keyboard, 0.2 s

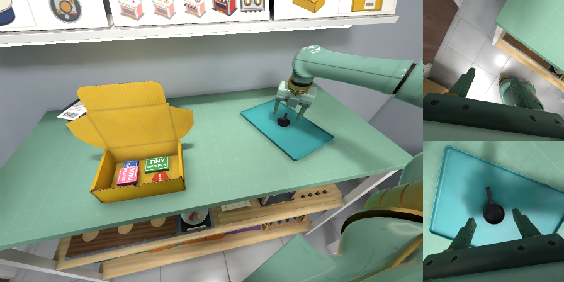R 286 383 516, 9 98 19, 89 0 -45, 73. L -521 307 -43, -11 98 17, 85 1 52, 70. Base. Head -32 46. Camera 438, 0 72 70, 100 0 0

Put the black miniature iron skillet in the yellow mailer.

R> f20 s1
